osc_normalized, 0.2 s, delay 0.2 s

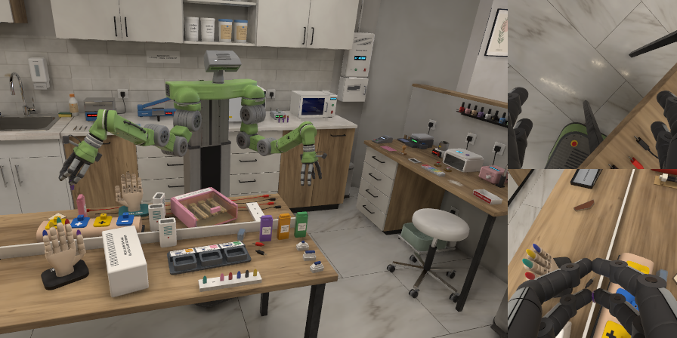R 439 -792 310, 4 -63 -78, -100 -5 -1, 0, tips 19 -6 146, 18 7 146, -18 8 147, -18 -8 147. L 540 284 141, 27 2 -96, 45 -89 10, 126, tips 18 74 147, 18 -74 147, -18 -74 147, -18 74 147. Base. Camera 1728 -822 836, -78 50 -38, 52 85 5

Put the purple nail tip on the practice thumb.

[0.000, 0.005, 0.003, 0.000, 0.000, 0.000, 1.00, 0.000, 0.000, 0.000, 0.000, 0.000, 0.000, 0.000, 0.000, 0.000, 0.000, 0.000, 0.000, 0.001, 0.002, -0.001, 0.000, 0.000, 0.000, -1.00, 0.000, 0.000, 0.000, 0.000, 0.000, 0.000, 0.000, 0.000, 0.000, 0.000, 0.000, 0.000, -0.086, 0.238, -0.061]
